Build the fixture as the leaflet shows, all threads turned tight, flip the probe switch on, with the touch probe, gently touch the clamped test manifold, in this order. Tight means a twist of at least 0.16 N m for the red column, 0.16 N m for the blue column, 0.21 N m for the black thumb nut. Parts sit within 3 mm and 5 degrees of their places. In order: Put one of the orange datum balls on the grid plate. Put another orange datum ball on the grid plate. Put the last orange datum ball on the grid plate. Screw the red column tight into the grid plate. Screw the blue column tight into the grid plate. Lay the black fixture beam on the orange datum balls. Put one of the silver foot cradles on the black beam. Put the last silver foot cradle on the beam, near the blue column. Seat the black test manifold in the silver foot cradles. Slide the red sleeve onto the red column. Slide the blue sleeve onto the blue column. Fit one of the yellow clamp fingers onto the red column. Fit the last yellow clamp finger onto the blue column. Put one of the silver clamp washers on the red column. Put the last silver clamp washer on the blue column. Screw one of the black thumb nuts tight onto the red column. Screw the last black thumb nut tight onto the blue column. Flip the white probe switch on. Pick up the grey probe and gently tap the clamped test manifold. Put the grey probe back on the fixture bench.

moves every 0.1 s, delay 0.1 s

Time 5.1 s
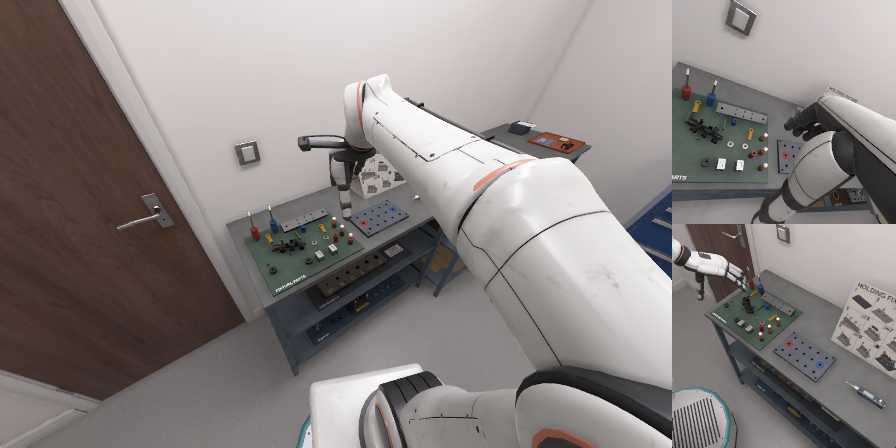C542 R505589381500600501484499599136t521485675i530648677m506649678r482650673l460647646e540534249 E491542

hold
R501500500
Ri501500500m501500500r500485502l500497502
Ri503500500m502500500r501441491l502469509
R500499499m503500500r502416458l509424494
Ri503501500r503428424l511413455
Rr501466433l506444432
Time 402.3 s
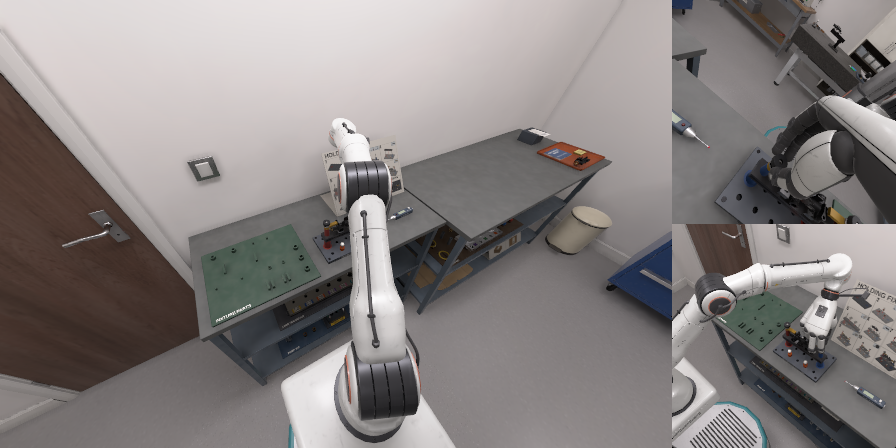C545 R532645424501600501558500419019t522546677i534586678m509587678r485561579l469560572e515566345 E472545

hold
hold
R500499497500501500500t501510497i499495498m500496498
R500499497500502500500t500502500i500499500m500499500
Rt500499500i500501500m500501500
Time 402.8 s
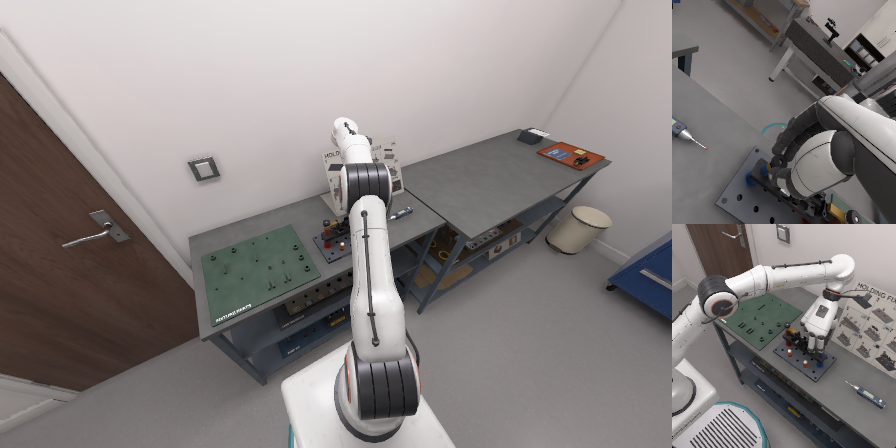C545 R532645425500600500557500418020t522545677i534585678m509587677r485561579l469560572e516568346 E472545

R500499498500498500500t500499500i500502500m500502500
R500499498500483500500t500499500i500503500m500503500
R500499499500465500500t500499499i500503500m500503500
R499498498500456500500t500496499i500505500m500504500r500498503l501498503
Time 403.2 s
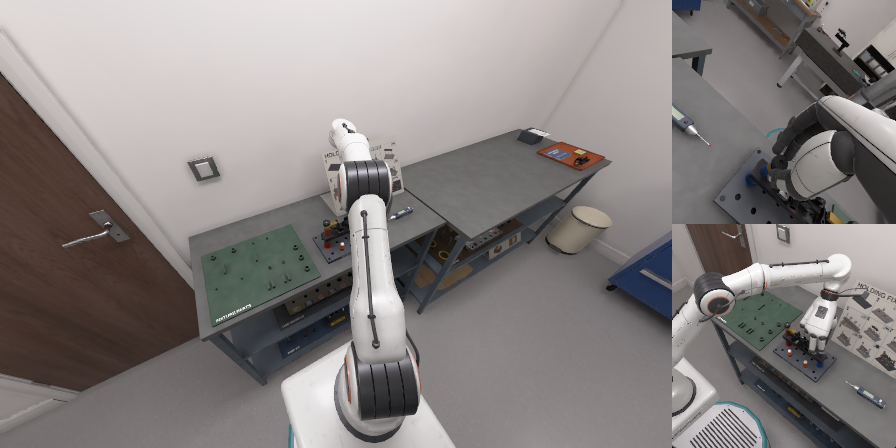C545 R532645425500600500576500435026t522543677i534589678m509590678r485561579l469560572e514562341 E472545

R499497498500455500500m500502500r500499505l500498505
R498497499501453500500t499497500r500497510l501497509
R499498499501452500500t499500500
R499498499501452500500t500501500r500500505l501500504
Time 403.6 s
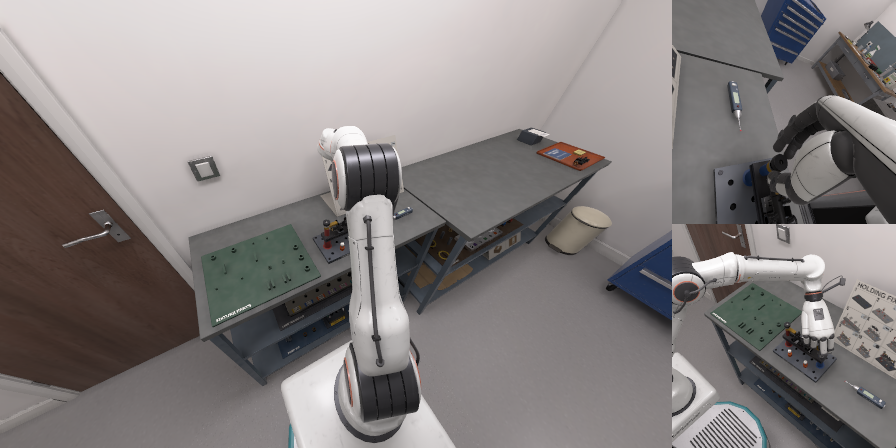C545 R532645425500600499600500501032t521539677i534592678m509592678r485558589l469556580e514546324 E472545

R499498499502452501500t500502500r500500503l501500502
R499498498502453501500r500500503l500500502
R500498498502454501500r500499504l500500502
R500497498502460501500r500499502l500500502
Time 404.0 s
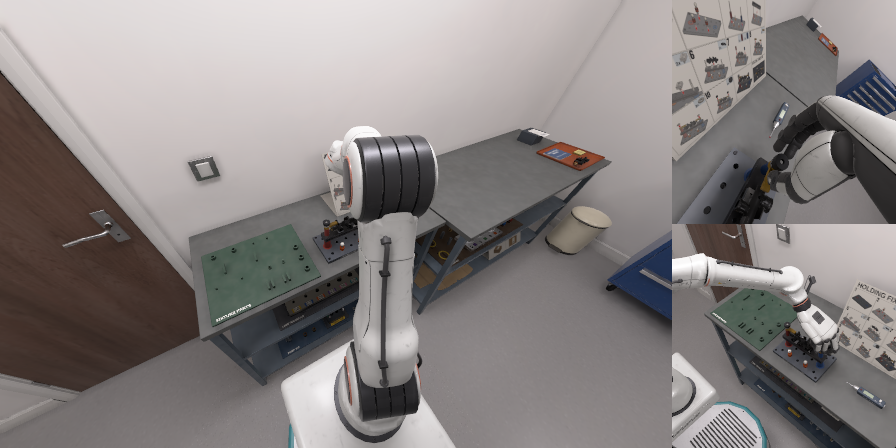C545 R531645425500600498580501560030t521541677i534592678m509592678r486558592l469556583e517539310 E472545

R500497498502469501500r500499501
R500498499502474501500l501499501
R501498499501476501500
R501498499501478501500
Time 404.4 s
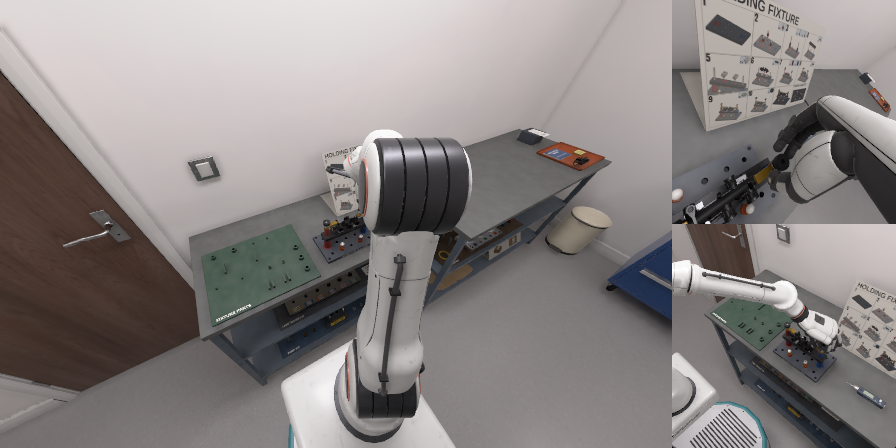C545 R531645425500600499544501590030t521541677i534592678m509592678r486557594l469556584e521535301 E472545

R501498499502481501500
R502499499501484501500
R502498500501484501500
R501498500501484501500
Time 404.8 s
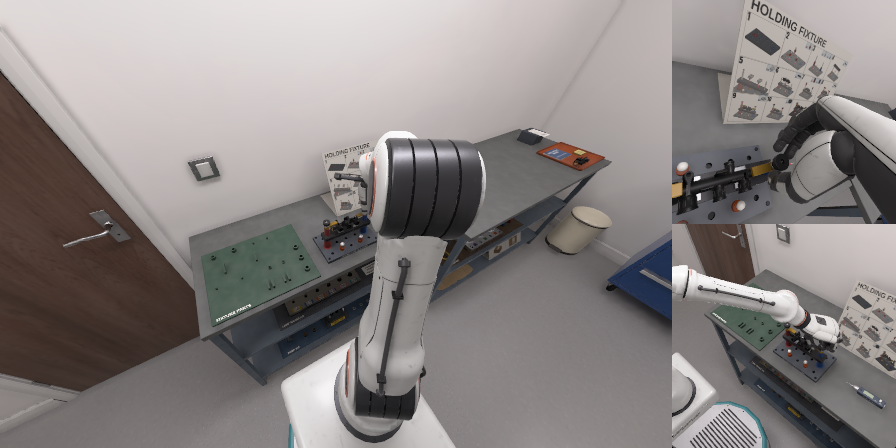C545 R531645425500600499514501599030t521541677i534592678m509592678r486557594l470555584e524535299 E472545

R501499499501484501500
R501499499500483501500
R501499500500483501500
R500499500500482501500
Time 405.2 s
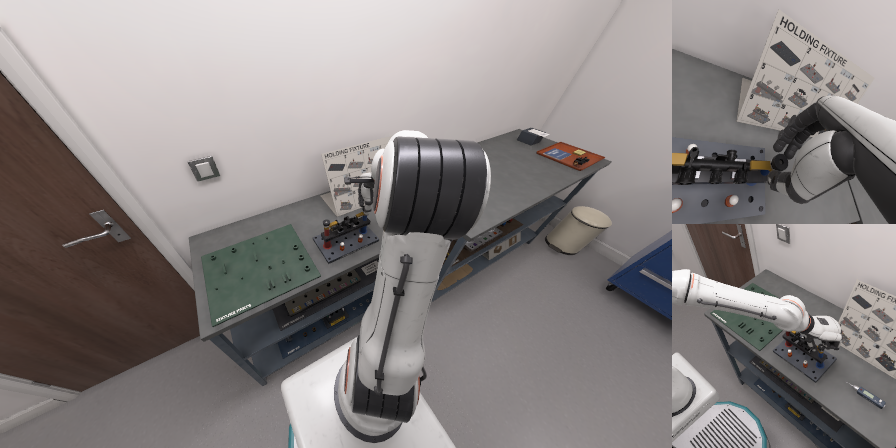C545 R531645425501600499491501600030t521541677i534592678m509592678r486557594l470555584e525535300 E472545

R500499499500482501500
R500499499501482501500
R501499500501479501500
R501499500500474501500
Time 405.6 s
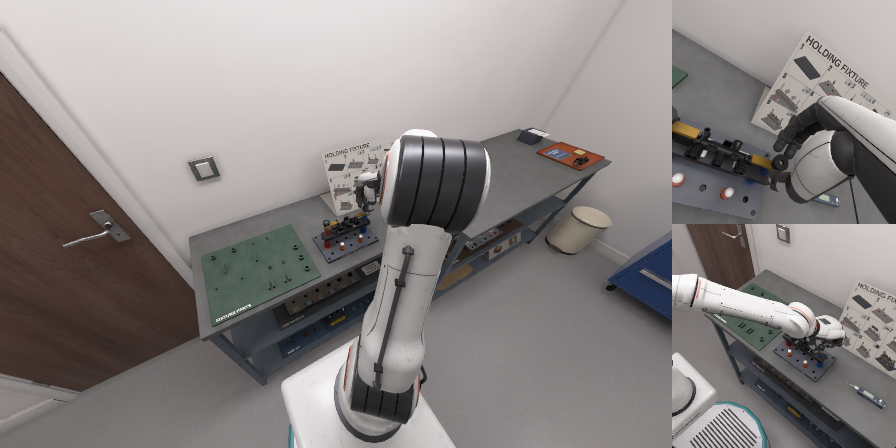C545 R531645425501600500464500593030t521541677i534592678m509592678r486557594l470555584e528536304 E472545

R501499500500471501500
R500499499500467501500
R501499499499460501500
R501500500499456501500t500504500i500495500m500497500
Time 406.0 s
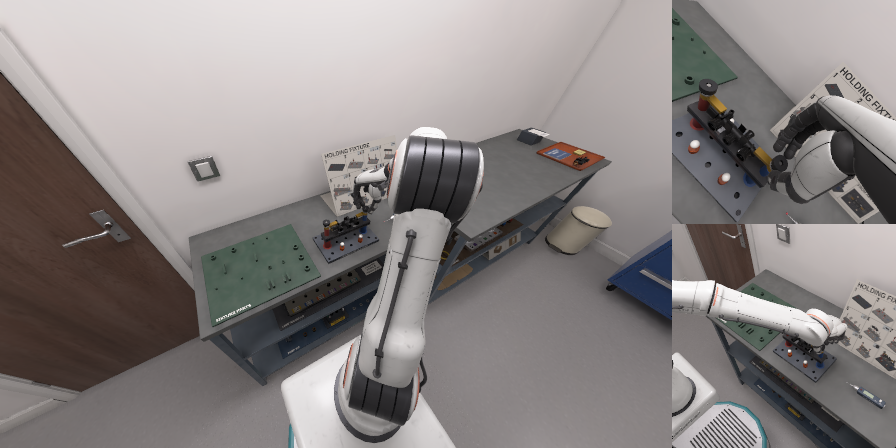C545 R531645424501600501424501566030t521541677i534592678m509592678r486557594l470555584e532540312 E472545

R501500500499455502500t500505500i500494500m500495500
R501500499498458502500t500505500i500494500
R500500499498475501500t499500500i500494500m500495500
R499500499498491500500i500494500m500500501
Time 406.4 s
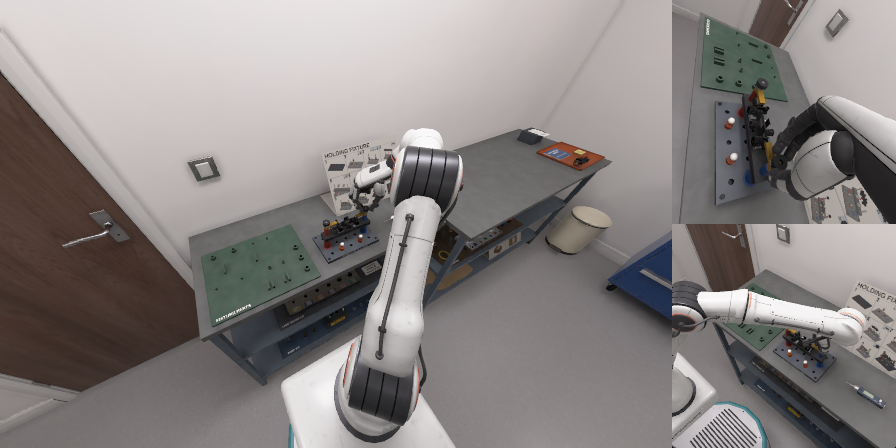C545 R532645424500600501400500509022t522544677i534587678m509587678r486557594l470555584e537552329 E472545

Rt499505499i499498499m500499500
R500499499499504500500t500513497i499497498m500498498r500501497l501501497
R500499499500521500500t501517496i499496498m500495497r500500496l501501496
R499499499500538500500t501512497m500496498r500500496
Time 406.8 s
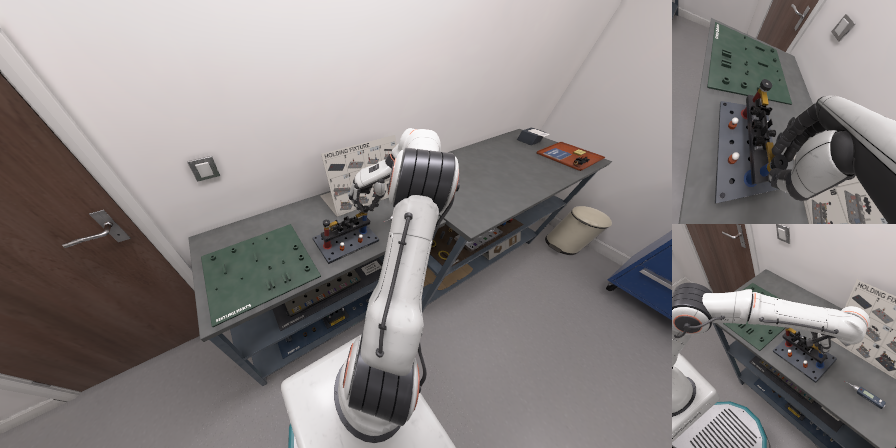C545 R532645424501600500401501512020t521545677i534585678m509587678r486557592l470556583e538554331 E472545

R499498499501547500500t501512497r500500496l501501496
R499498499501548500500t502513496i498494498m499495498r500500496
R499498499502542499500t502515496m499494498r500501496l500501497
R499498499502537499500i498493498r500501496l500501497
